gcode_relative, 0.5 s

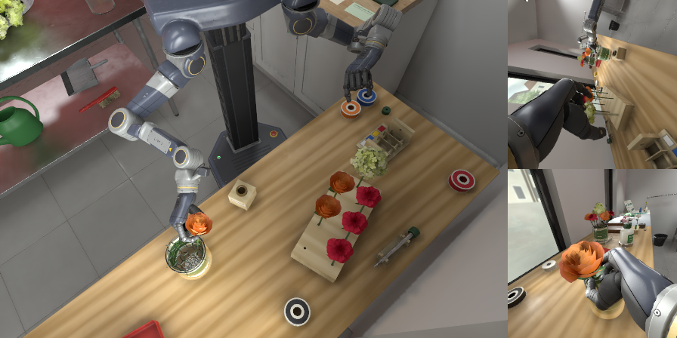R 615 -400 1012, 74 14 -65, 39 -89 25, 0, tips 18 36 106, 20 53 108, 7 43 67, -10 40 60, -20 39 54. L 438 231 1109, 63 -16 -76, -6 97 -25, 48, tips 15 -4 125, 15 -90 126, 6 -44 74, -10 -41 66, -21 -39 60. Base. Camera 954 -324 1938, -45 15 -88, 42 90 -6

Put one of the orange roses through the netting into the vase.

T1 G91 G1 X-0.5 Y1.5 Z-22.6 A-4.6 B-1.3 C-0.2 S0.0
